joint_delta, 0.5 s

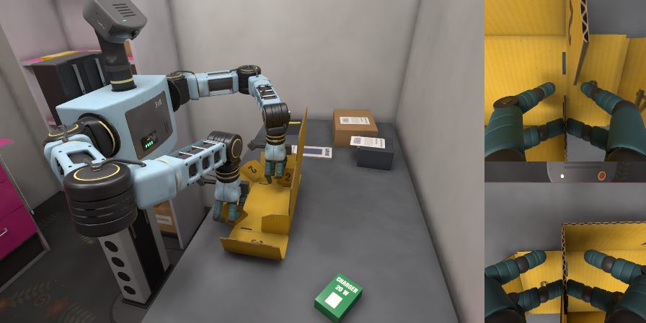R joints 97 41 -103 120 -90 80 168, 384 -106 821, 0 0 -100, -1 100 0, 40, tips 19 -28 113, 19 28 112, -19 6 106, -19 -7 106. L joints 91 38 -97 103 89 -83 -24, 460 122 814, 1 0 -100, -1 100 0, 31, tips 19 27 131, 19 -20 130, -19 -6 106, -19 7 106. Torso joints 582. Base. Camera 622 -659 1342, -29 82 -50, 95 30 -7

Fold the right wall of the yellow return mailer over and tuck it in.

R476476492426487484453499t500500500i500501500m500490491r500511491 L497498499495501500497499t500500500i500500500m500510492r500490492 B500500500
